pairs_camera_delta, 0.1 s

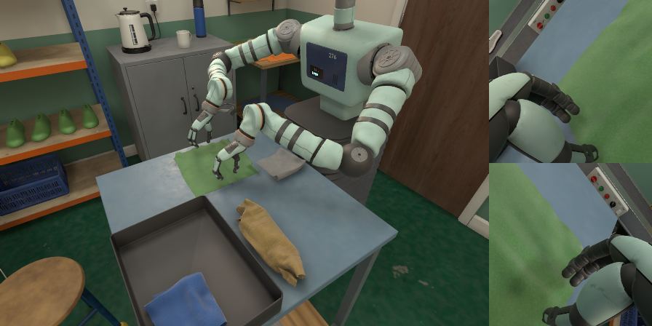R -155 -75 1000, 1 79 61, -81 36 -46, 36, tips 12 15 105, 18 64 105, 4 64 106. L -53 30 861, 1 79 61, 89 -29 36, 37, tips 12 -15 104, 18 -64 106, 3 -65 105. Base. Camera 576, -1 -80 -60

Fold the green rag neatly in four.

R: position x=+1 y=+6 z=+8 grip=+1 thumb thumb_x=+0 thumb_y=+0 thumb_z=+0 index index_x=+0 index_y=+0 index_z=+0 middle middle_x=+0 middle_y=+0 middle_z=+0 | L: position x=+1 y=+6 z=+6 grip=+1 thumb thumb_x=+0 thumb_y=+1 thumb_z=+0 index index_x=+0 index_y=+0 index_z=+0 middle middle_x=+0 middle_y=+0 middle_z=+0 | base forward=+0 left=+0 turn_left=+0.0
